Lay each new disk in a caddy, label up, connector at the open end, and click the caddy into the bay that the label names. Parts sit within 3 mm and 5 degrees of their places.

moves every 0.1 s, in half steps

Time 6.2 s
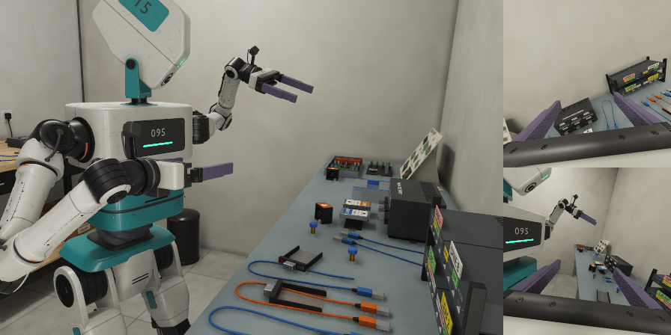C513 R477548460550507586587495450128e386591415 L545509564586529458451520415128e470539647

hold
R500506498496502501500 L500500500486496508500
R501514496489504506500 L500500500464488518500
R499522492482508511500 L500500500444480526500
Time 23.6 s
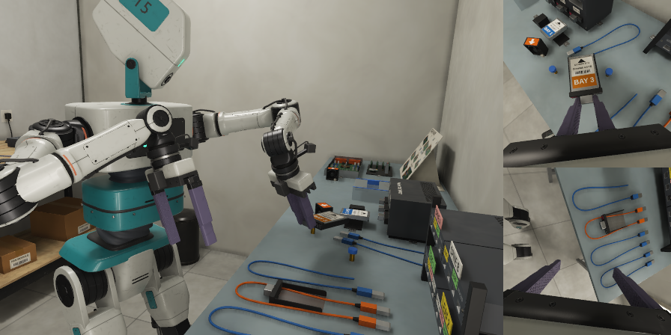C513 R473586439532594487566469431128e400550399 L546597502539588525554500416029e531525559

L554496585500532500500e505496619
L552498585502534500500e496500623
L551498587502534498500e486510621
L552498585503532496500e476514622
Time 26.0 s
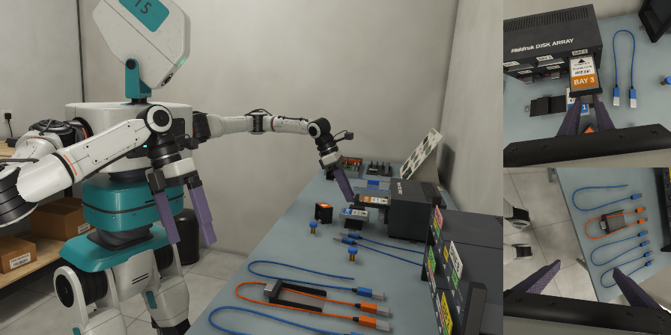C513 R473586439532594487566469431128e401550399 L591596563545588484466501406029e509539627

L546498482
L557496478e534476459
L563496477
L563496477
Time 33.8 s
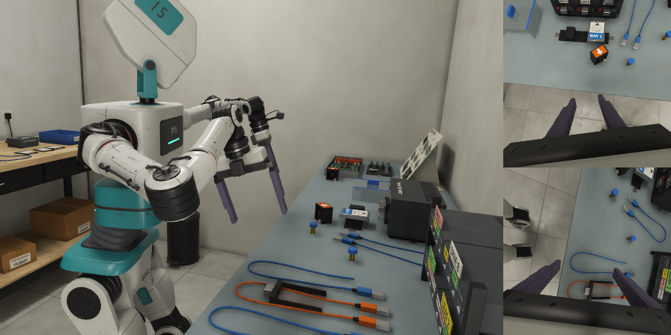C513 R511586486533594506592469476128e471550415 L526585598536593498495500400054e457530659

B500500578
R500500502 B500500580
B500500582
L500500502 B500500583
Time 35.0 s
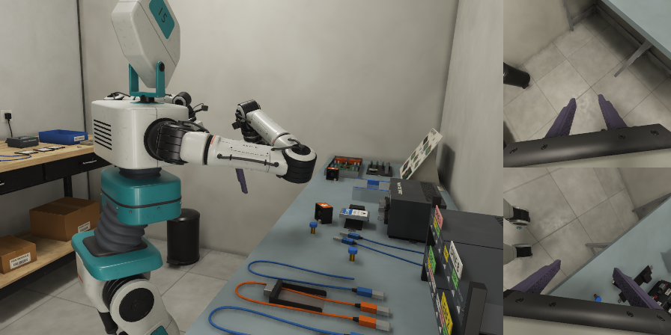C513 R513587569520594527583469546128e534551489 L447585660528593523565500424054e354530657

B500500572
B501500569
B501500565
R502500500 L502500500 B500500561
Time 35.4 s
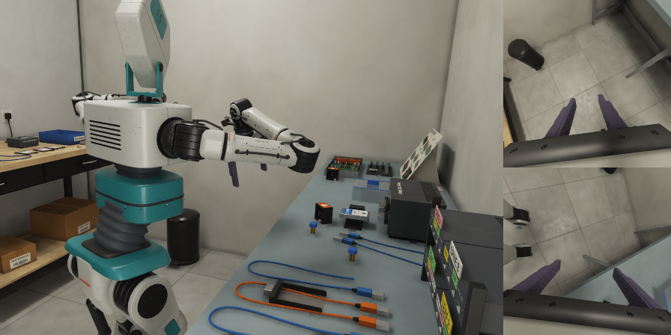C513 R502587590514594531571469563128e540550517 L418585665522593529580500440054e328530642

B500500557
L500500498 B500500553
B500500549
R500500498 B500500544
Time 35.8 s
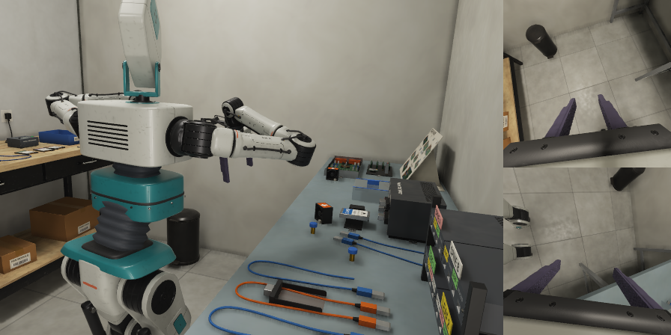C513 R491587605508594533559469574128e540550539 L395585664517593532589500454054e311530627

B500500538
L502500500 B500500533
B500500527
B500500522
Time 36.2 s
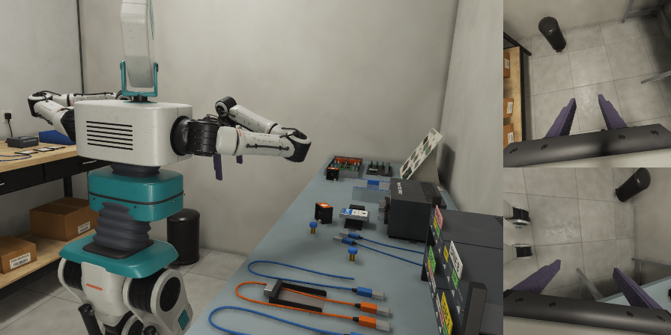C513 R482586613505594534551469580128e538550553 L381585662513593533593500464054e301530616

R502500500 B500500516
R502500498 L502500500 B500500510
B500500504
B501500498
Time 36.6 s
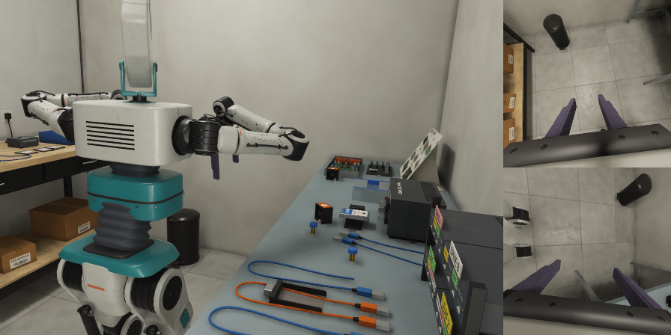C513 R480586615504594534548469582128e537551557 L377585661512593534594500467054e299530613

B503500491
B505500484
B507500477
L502500500500502500500 B509500470
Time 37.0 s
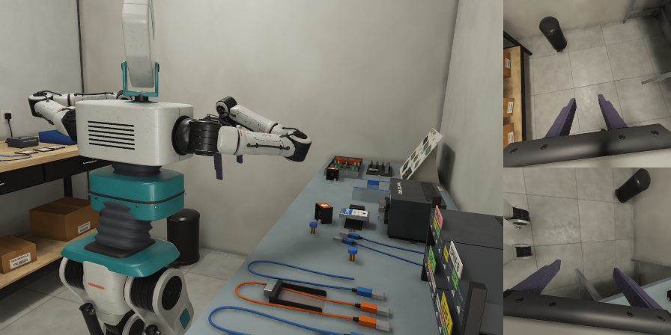C513 R484586614505594534552469579128e539551553 L384585664514593533593500463054e303530620

B511499463
R502500500 B513499457
L502500500 B515499451
B516500445
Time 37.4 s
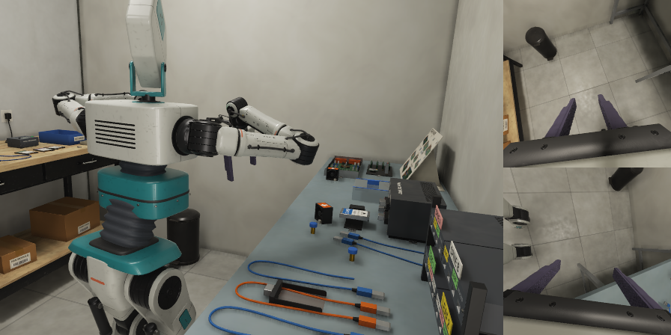C513 R498586608510594533562469572128e544550540 L405585672518593531587500450054e319530638

B518499440
B519499436
B521499431
R500500498 B522499427
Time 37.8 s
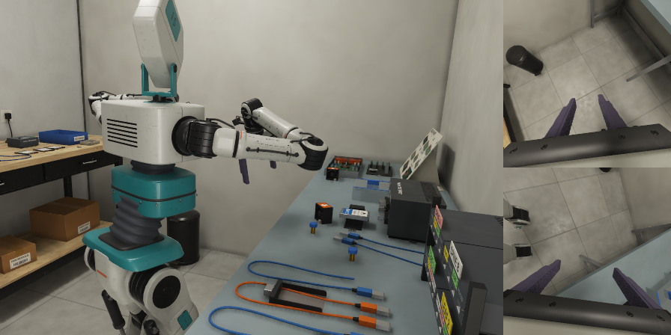C513 R515586597516594530575469558128e547550521 L437585678524593527575500434054e346530662

L502500500 B523498425
B523498423
B523498421
B524498419
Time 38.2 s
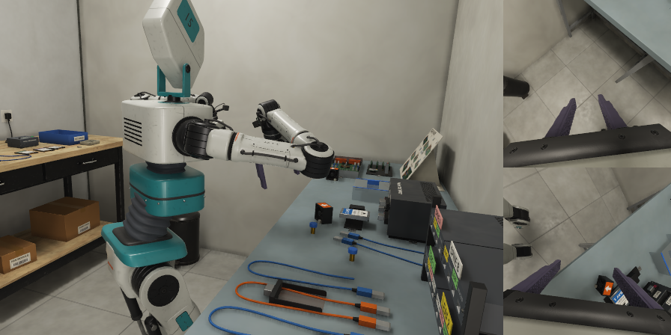C513 R533586579523594526587469538128e546550497 L477585676530593520557500418054e385529682

B525498419
B524498419
B524498420
B524499421
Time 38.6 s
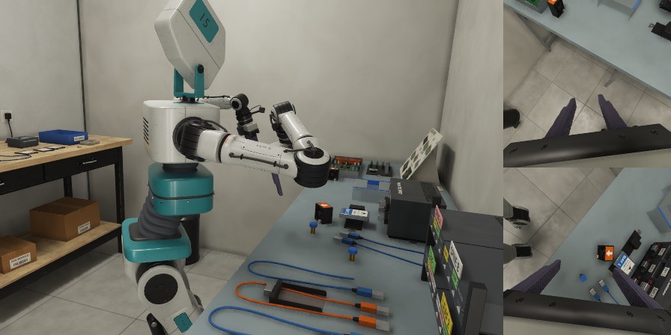C513 R547586555528594519594469515128e539550473 L517585664534593512534500406054e429529693

B523499423
B522498426
B521498430
B520499433
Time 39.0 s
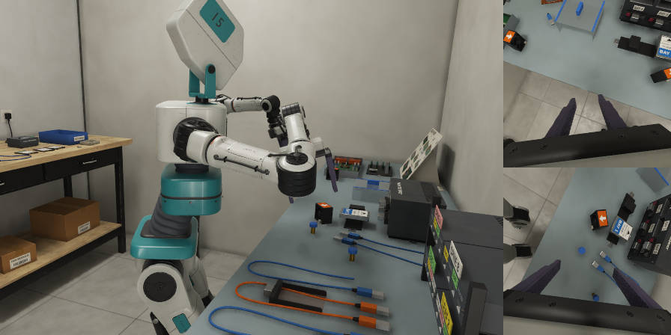C513 R554586532532594512595469493128e527550454 L549585644536593504512500401054e471529693

L498500500500500500500 B518499437
B517499443
B516499449
L500500502 B514499454
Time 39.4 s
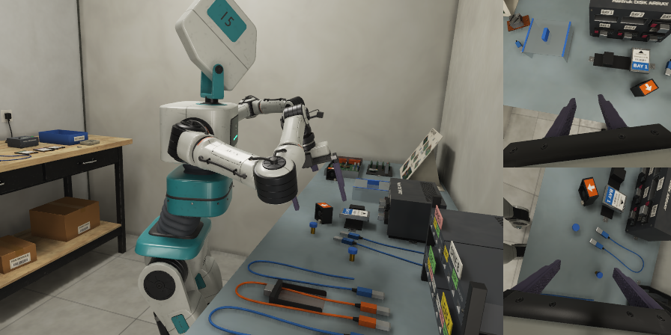C513 R555586513534594506592469476128e515550441 L571585624535593498493500400054e503529686

B512500459
R500500502 B510500466
B508500473
B506500480
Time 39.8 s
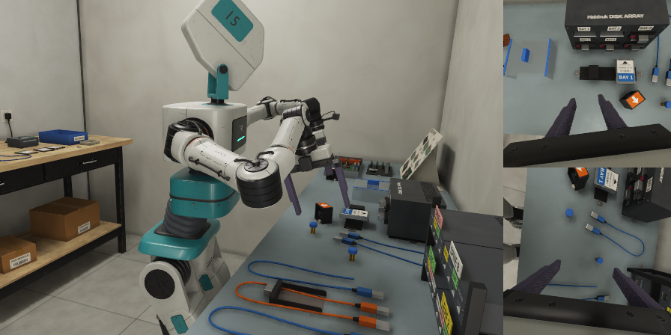C513 R554587501534594502589469466128e506551435 L582585610535593494483500402054e522529679

B504500488
L500498502 B502500495
hold
L500500502
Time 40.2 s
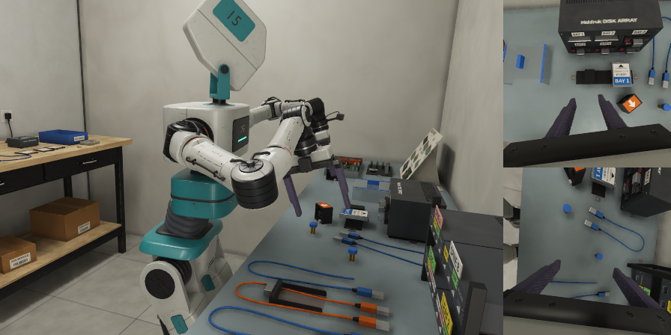C513 R554586499534594501588469464128e505551433 L585585607535593493480500402054e525530678

hold
hold
R494502479498508502500e486486487
R484502454497516506500e470476474
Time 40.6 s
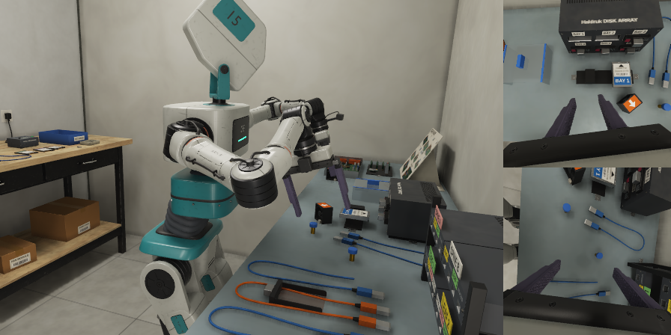C513 R554587497534594500587469462128e503549432 L585585607535593493480500402054e525530678

R474504432497524506500e450466464
R466506417495532507500e440470461
R461508414497536506500e434486463
R460512419499536506470e433498467
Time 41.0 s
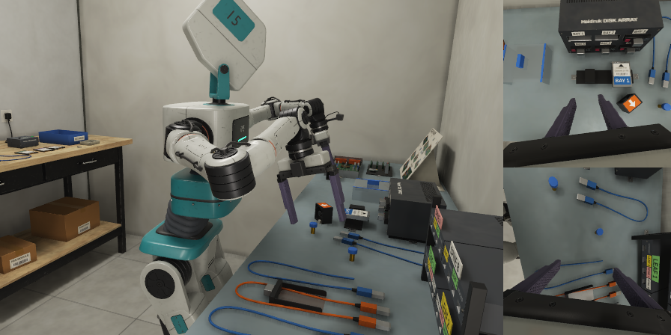C513 R546588480528595491578471444128e491544424 L585585607535593493480500402054e525530678

R463512424499536504500
R464514430500536502500
R467516437502536498500
R470516444504536499500
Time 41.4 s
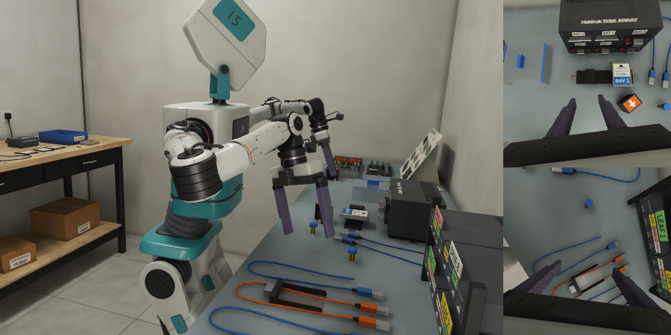C513 R538591464524596484559473424113e475544419 L585585607535593493480500402054e525530678

R473518448506536499500
R474520453507536497500
R477520459507534495500
R482522464507534495500
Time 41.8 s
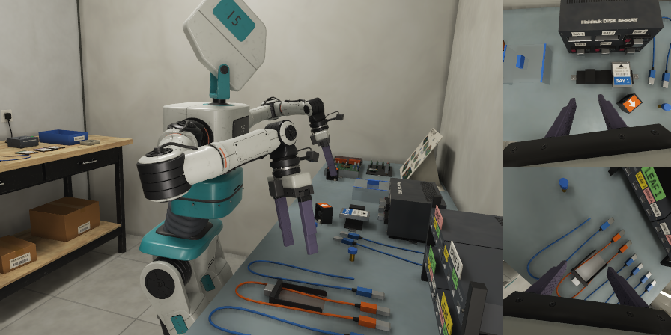C513 R533595454521596484535477409098e462543417 L585585607535593493480500402054e525530678

R488524467509534496500
R491524472509534494500
R492524476511534494500
R496526479511534494500
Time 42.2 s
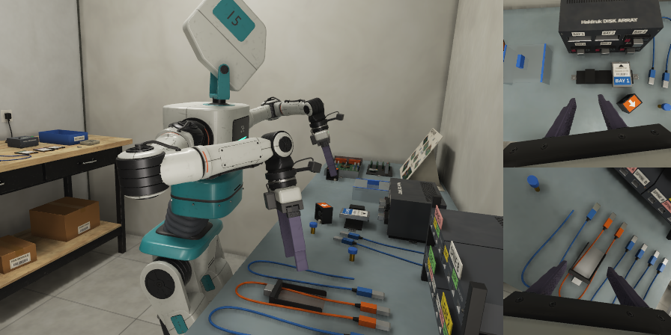C513 R530601447521597485509483402098e453543417 L585585607535593493480500402054e525530678

R501528482511534494500
R504528487513534494500
R508528491513532494500
R509528494513530494500
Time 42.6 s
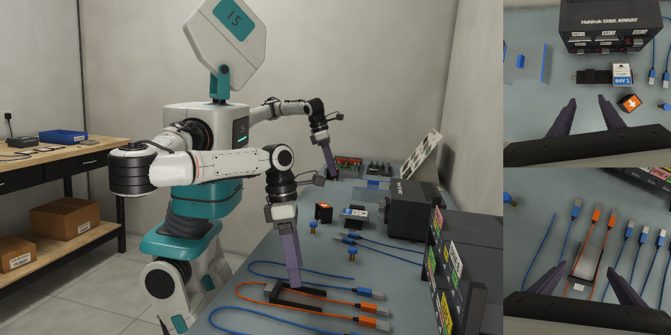C513 R531607444522597489482493402098e449542417 L585585607535593493480500402054e525530678

R509522494511526496500
R507516497509518498500
R504508499504508499500
hold
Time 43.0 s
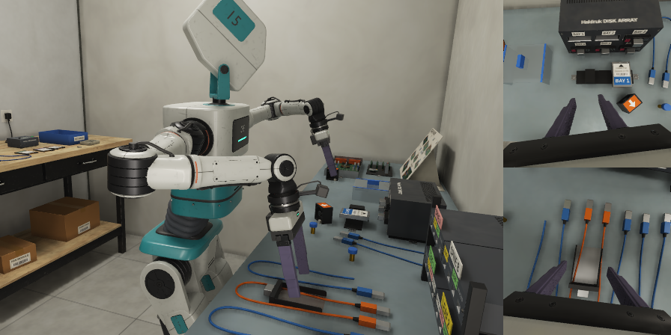C513 R532611443523597492468500405098e449543418 L585585607535593493480500402054e525530678

hold
hold
R502518502
R504536503
R504536501
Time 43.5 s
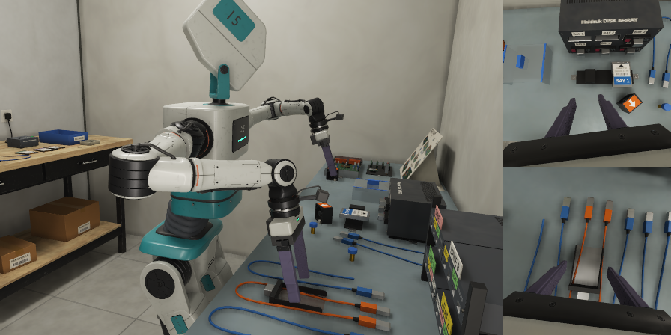C513 R533615444523597492469500405098e449543417 L585585607535593493480500402054e525530678

R502526500
hold
R500502500500500498500
hold
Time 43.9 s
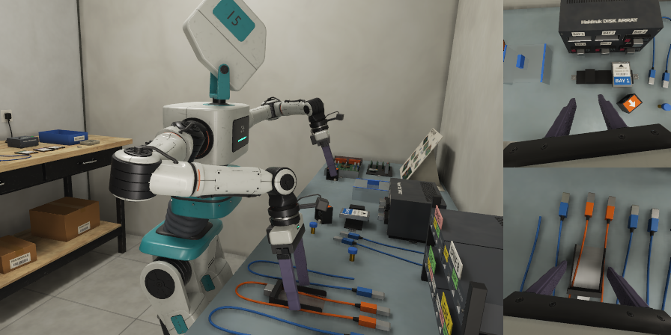C513 R533618444523597492469500405098e450544417 L585585607535593493480500402054e525530678

R500500500500500500473
hold
hold
R500502500
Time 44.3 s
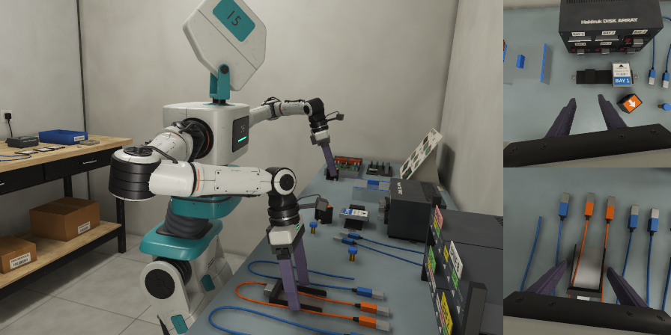C513 R533618444523597492468500405094e450544417 L585585607535593493480500402054e525530678

hold
hold
hold
R500500500500500500493
R500500500500500500504
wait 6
R500480500
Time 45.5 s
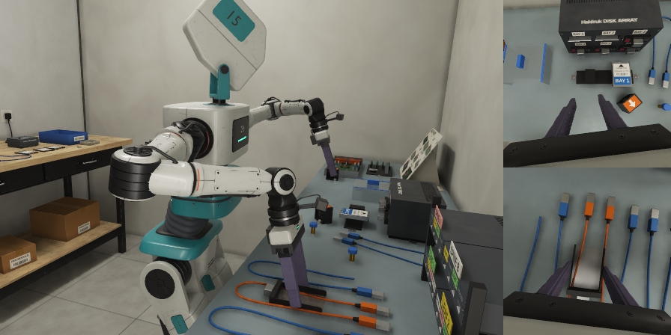C513 R533618444523597493468500405075e450544417 L585585607535593493480500402054e525530678

R500456500
R502430502
R502414509
R510420532500506500500
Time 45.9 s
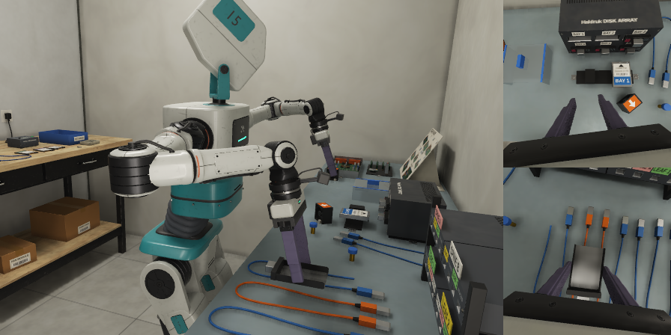C513 R534602445524597492468500405075e450542417 L585585607535593493480500402054e525530678

R520442559500514500500e574508497
R526470578500520502500e596512499
R530490589500522502500e612516508
R532500593500522500500e618518520
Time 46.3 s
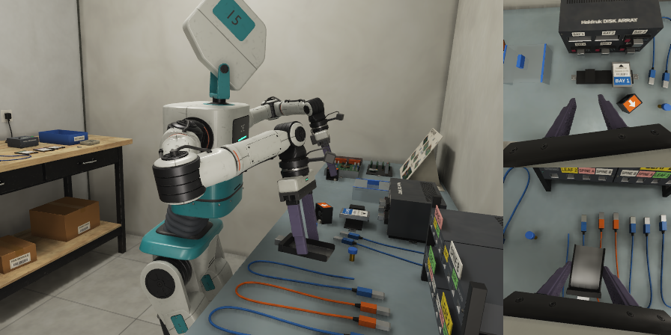C513 R540596463521597488454500411075e470545418 L585585607535593493480500402054e525529678

R529502595502520500500e620516534
R530500593502520500500e616510544
R529500595502522500500e612486553
R531500595500522498500e603460558
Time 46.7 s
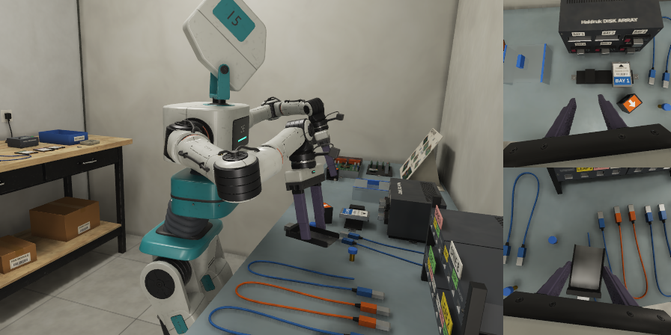C513 R545596482519597486442500419075e496546427 L585585607535593493480500402054e525530678

R532500593500522498500e594448564 Le500500500
R529500595502522500500e585450570
R528504591502522500500e577464579
R525524576502518500500e559490568
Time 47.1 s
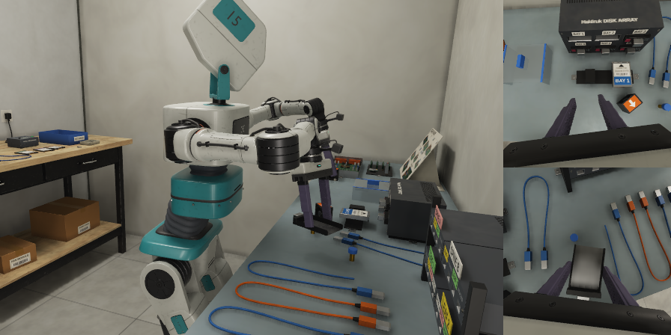C513 R553598504516597482427499431075e516536444 L585585607535593493480500402054e525530678

R518550558502512498500
R510568532502506498500
R502576511
R500566502
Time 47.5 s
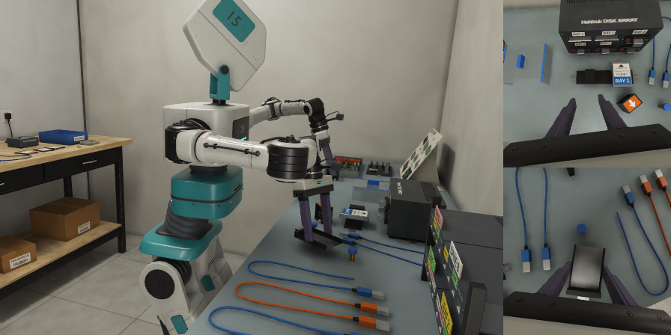C513 R555613510515597482424500435075e522542451 L585585607535593493480500402054e525530678

R500550500
R500530500
R500516500
hold
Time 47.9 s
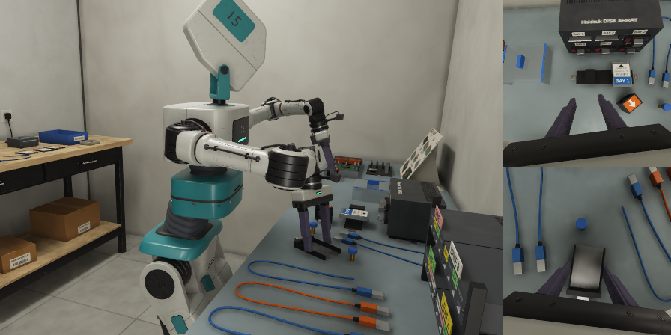C513 R555619510516597482424500434075e522546451 L585585607535593493480500402054e525530678

hold
R500502500500500500519 L505510483500502500500
R500498500 L513518460502504500540
R500480500 L526522436502508502500
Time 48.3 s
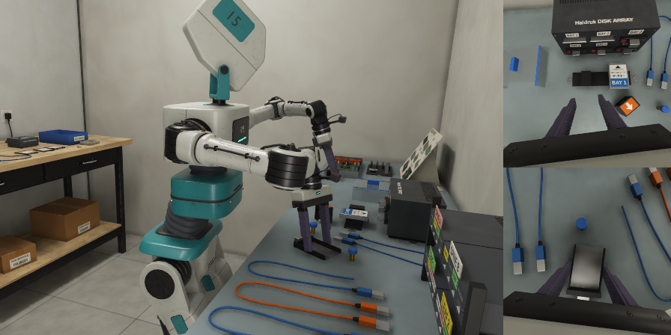C513 R555618510516597482424500434075e522546451 L587587601534594493478501402054e529529675

R500458498 L534524417502512502500
R499438492 L535528409500512500500e570480429
R502426480 L535532409498510500500e562484430
R508426459503500496500 L532540414498508500500
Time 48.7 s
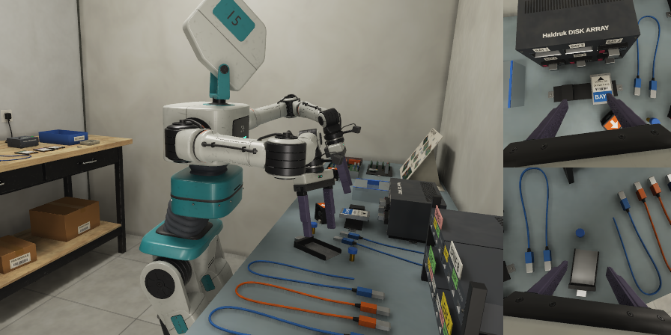C513 R555604507517597482425501434094e521539449 L595594581532594490470500405094e544525660

R509430439504498491500 L531548420500506500500
R511434429506496489500 L524544437498506500500
R511436427506496491500 L516532458
R512436425504498491500 L508516481
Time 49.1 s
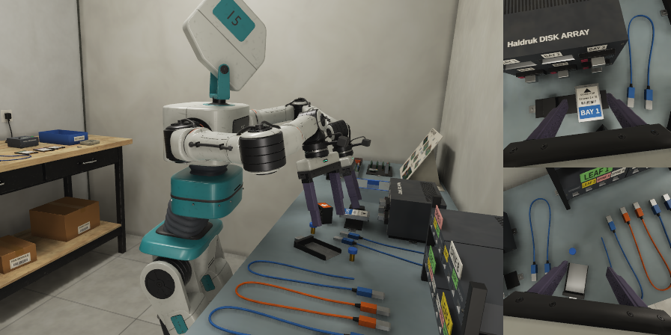C513 R558590493524596487426509433094e508534436 L599602570532594489467500406094e553527647

R510436425504498491500 L503504494
R510436425506498491500
R511438427505498493500
R509450441503498492500
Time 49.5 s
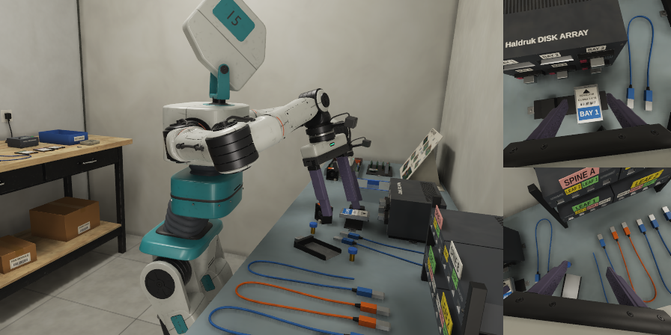C513 R560575475531595492429518432094e493531426 L599603569532594488467500406094e553528647

R505468460501500494500
R504484480
hold
hold
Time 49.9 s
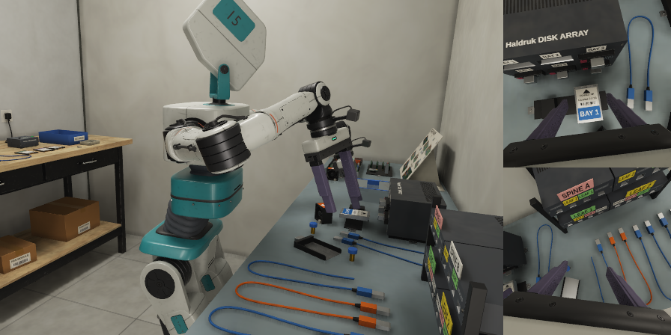C513 R561572471533594492429519432094e489531424 L599603569532594488467500406094e553528647

R500500500
L500504500
L500518500
L500534500502500498500
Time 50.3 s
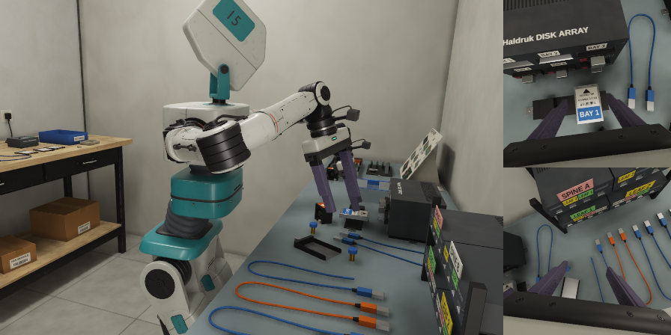C513 R561572471533594492429519432094e489531424 L599606569532594489467500406094e553528647

L500534500
L498526498
L498514500
hold
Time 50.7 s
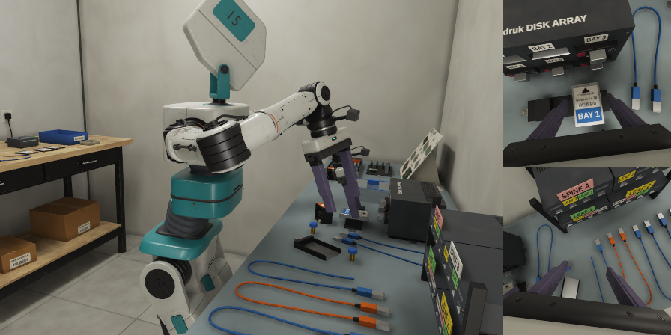C513 R561572471533594492429519432094e489531424 L599610569533594489467501406094e554531646

hold
L500500500500502500460
L500500500500502500460
L500500500500500500460
hold
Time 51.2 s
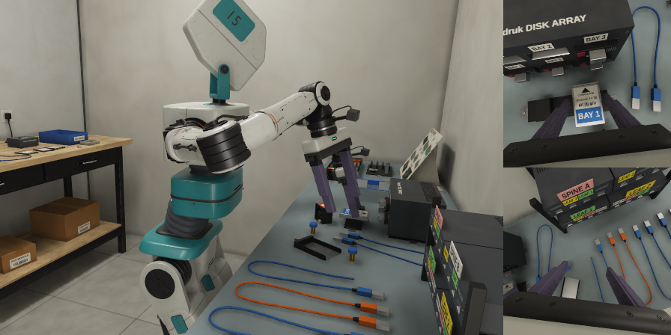C513 R561572471533594492429519432094e489531424 L599610569533594489466501406073e554531646

L500500500500500500460
L500500500500500500490
L500500500500500500490
L500500500500500500490
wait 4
L500478500
L498452498
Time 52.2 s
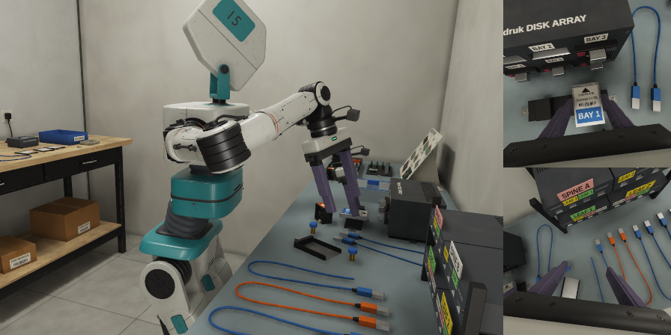C513 R561572471533594492429519432094e489531424 L599609569533594489466501406069e554530646

L485430483500504500500e494462499
L466426465500508500500
L445450445500514500500
L429480430500522500500
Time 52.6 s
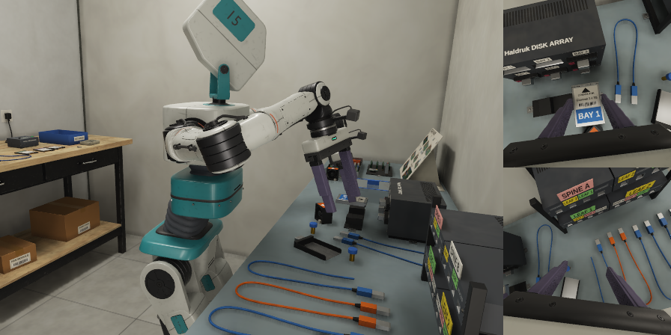C513 R561572471533594492429519432094e489531424 L592595562532594487460501408069e554523643

L422496425500524500500
L420500424500522502500e516486448
L420500424500522502500e515486442
L422498425498522502500e514490437
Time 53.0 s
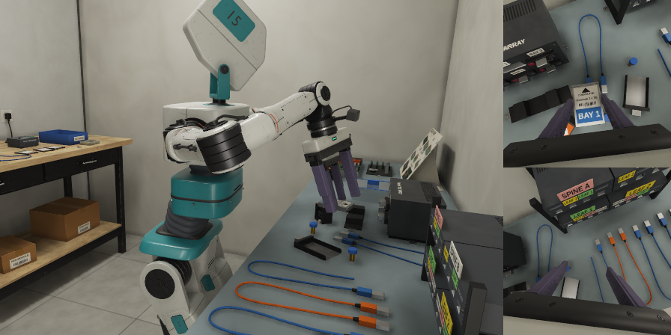C513 R561572471533594492429519432094e489531424 L574595545529594482445501417069e558521631

L422500425498522502500e512492435
L422500425498522500500e509492428
L422502425500524500500e506496424
L426508427500524502500e504502425
